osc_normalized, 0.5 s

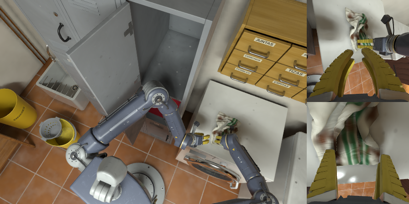R 643 -345 870, 28 -11 -96, 22 -96 17, 110. L 549 -199 983, 60 -42 -68, 11 -80 59, 22. Camera 131 -128 2229, 31 25 -92, 60 -80 -1

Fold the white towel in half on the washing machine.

[0.054, -0.192, 0.001, 0.000, 0.000, 0.000, -0.99, 0.000, 0.000, 0.000, 0.000, 0.000, 0.000, 0.63]
